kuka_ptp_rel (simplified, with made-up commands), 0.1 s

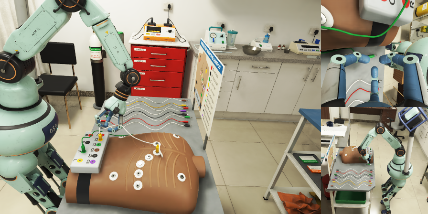R joints -1 34 113 -23 55 -137, 345 -77 70, -40 -33 -85, -86 46 23, 25, tips 0 -21 133, 17 11 132, -18 11 133. Torso joints 303. Base. Camera 538 -828 631, 5 86 -50, 100 -2 6

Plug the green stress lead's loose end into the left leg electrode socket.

PTP_REL {A1 -0.32, A2 1.35, A3 0.25, A4 -0.58, A5 -1.49, A6 0.09}
GRIP(25.2)
